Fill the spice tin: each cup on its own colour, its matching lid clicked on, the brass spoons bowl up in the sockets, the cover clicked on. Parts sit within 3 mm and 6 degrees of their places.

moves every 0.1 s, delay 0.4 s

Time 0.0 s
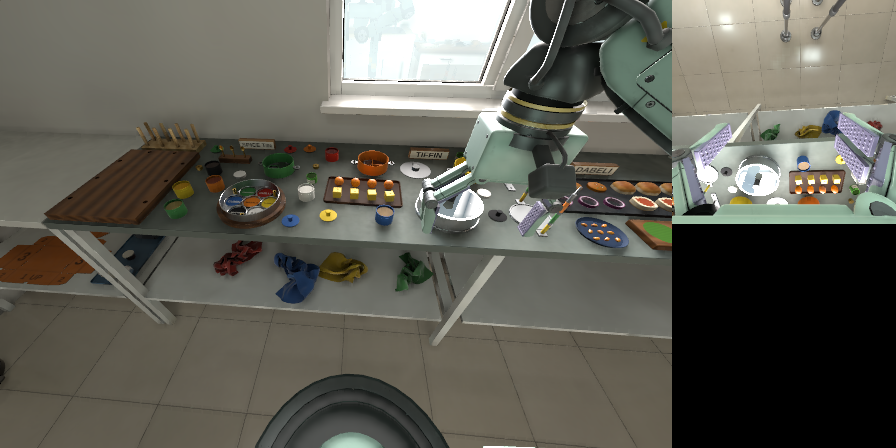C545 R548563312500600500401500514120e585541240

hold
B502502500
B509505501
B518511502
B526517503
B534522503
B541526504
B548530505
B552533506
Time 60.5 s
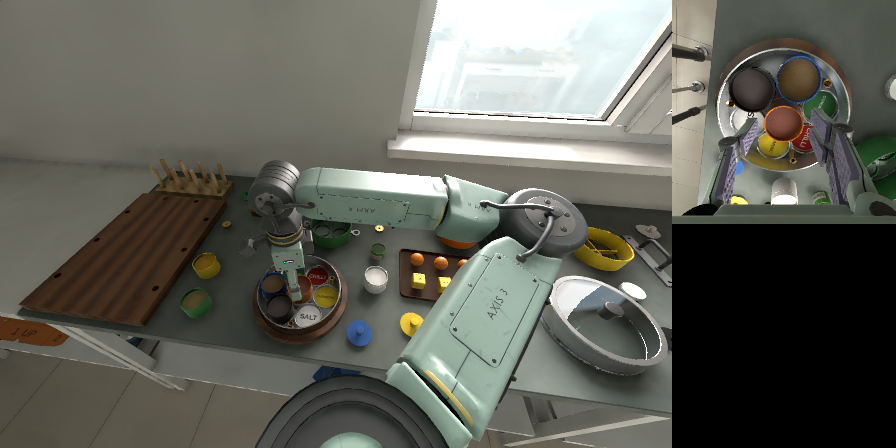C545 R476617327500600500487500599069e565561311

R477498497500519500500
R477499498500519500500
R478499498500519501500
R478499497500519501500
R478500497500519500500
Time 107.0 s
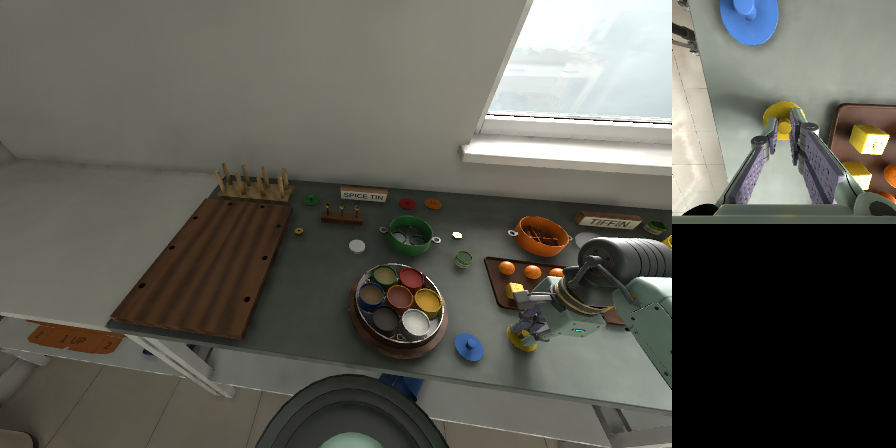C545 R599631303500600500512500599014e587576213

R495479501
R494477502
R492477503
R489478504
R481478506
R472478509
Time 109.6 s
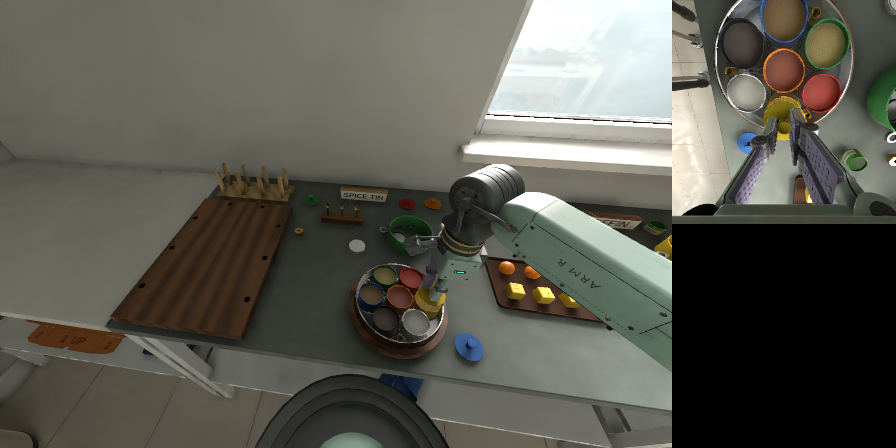C545 R551616319500600500513500599014e591560238

R500509500
R500510500
R501511500
R501510500
hold
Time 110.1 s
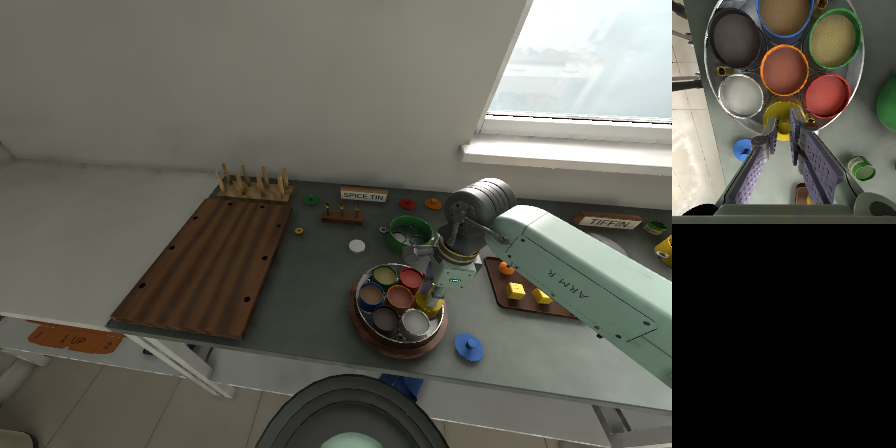C545 R551620319500600500512500599014e592563238

hold
R501505500
R501501500499500500514
R501500500
hold
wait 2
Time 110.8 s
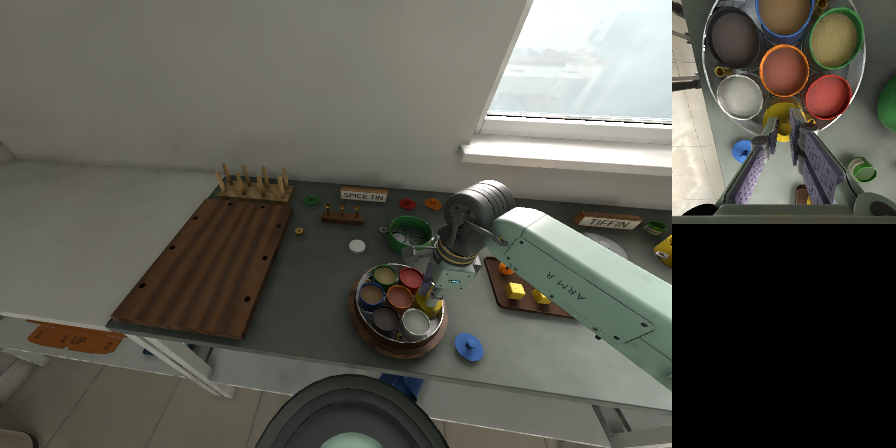C545 R551621319500600500512500599014e592563238

hold
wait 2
R500492500
R502484498
R507479492
R513482485
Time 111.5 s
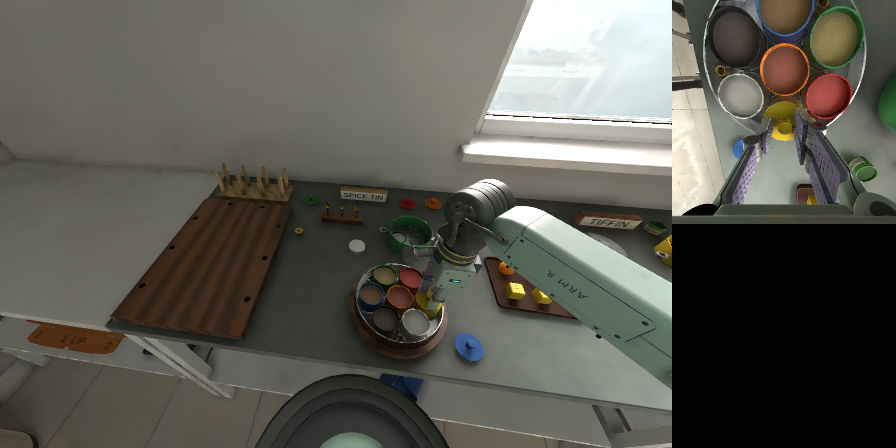C545 R551620318500600500513500599028e592562238

R521494476
R528507469
R530517467
R528521470
R520520477
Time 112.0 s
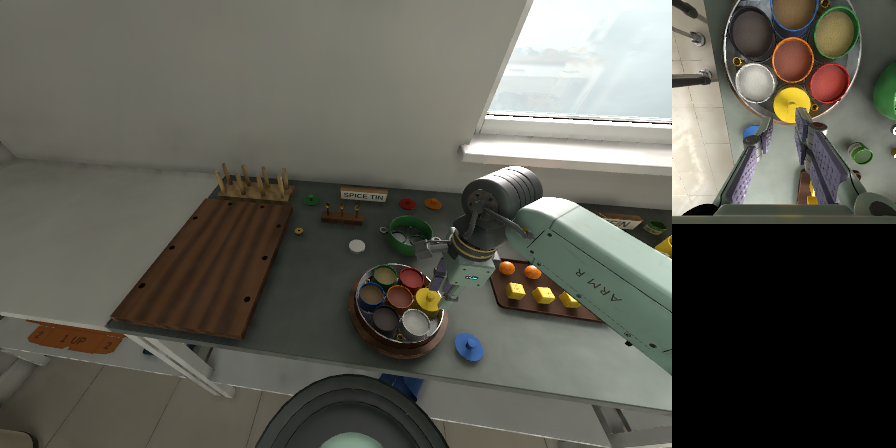C545 R557613312500600500513500599028e590561229

R513515485500501499500
R506508493
hold
hold
hold
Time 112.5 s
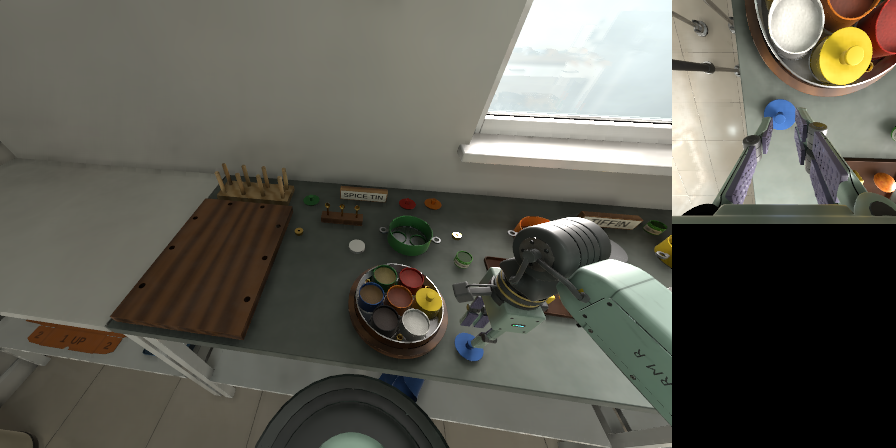C545 R569622299500600500513500599028e585569210

R500510500
R500519500
R500519500
R500513500
R500509500500499500500
R500506500
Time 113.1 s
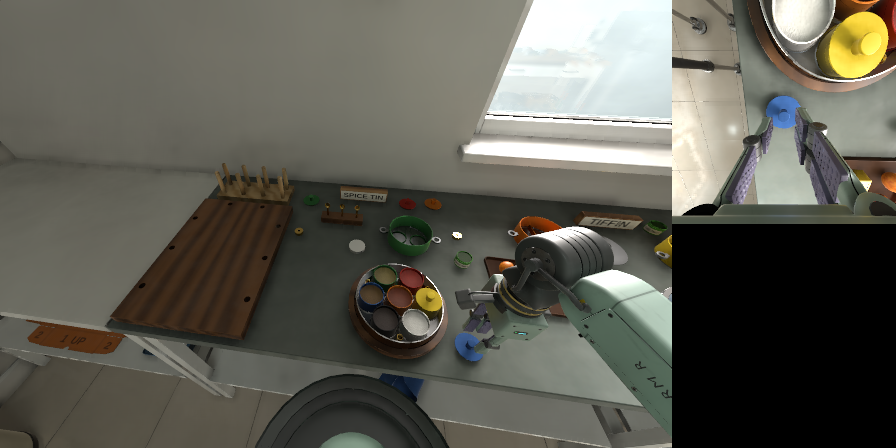C545 R570626298500600500513500599028e585572209

R500503500500500500500
hold
hold
R500500500500500500472
hold
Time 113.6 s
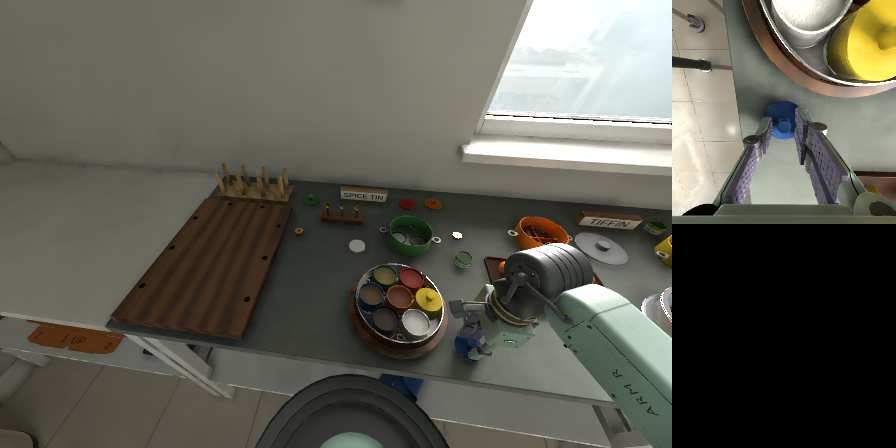C545 R570631298500600500512500599028e585574209

hold
hold
hold
hold
hold
